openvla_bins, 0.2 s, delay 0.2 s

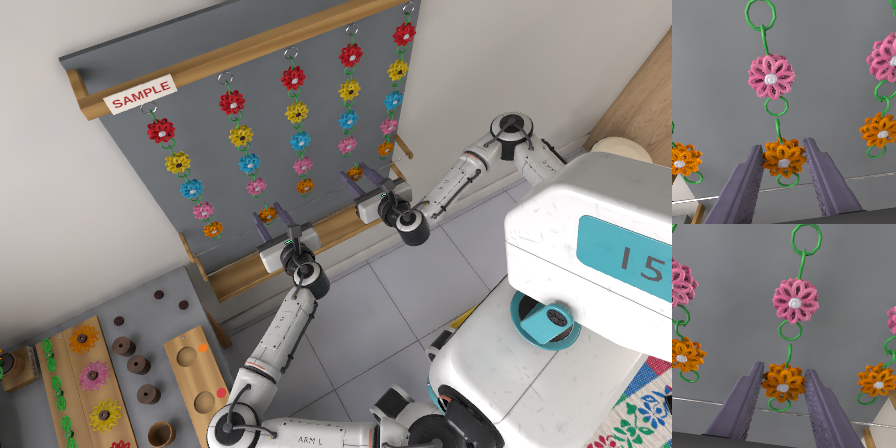R 45 -129 1113, -45 -53 71, 87 -43 23, 45. L -165 -25 1058, -45 -53 72, 87 -43 23, 45. Base. Camera 1190, 0 -47 -88

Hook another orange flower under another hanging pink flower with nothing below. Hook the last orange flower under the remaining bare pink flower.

123 121 132 128 128 128 86 124 121 132 128 128 128 86 128 128 128
